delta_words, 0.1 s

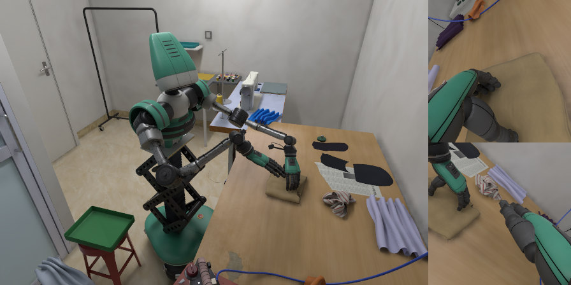R 204 736 963, 6 100 -1, 98 -6 -19, 30, tips 55 104 74, 27 143 97, 5 153 102, -18 145 98, -40 123 85. L 376 898 1102, -1 100 1, 1 -1 100, 86, tips 15 4 124, 21 -97 125, 4 -97 125, -13 -98 121, -28 -98 106. Base. Camera 1731, -1 51 86, 100 1 0

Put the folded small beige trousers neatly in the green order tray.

R right 0 close 1t500500500i500499500m499499501r500500500 L right 1 down 1 tipaway 0 open 1t500500500i499500500m500500500r500500500l500500500 B500500500
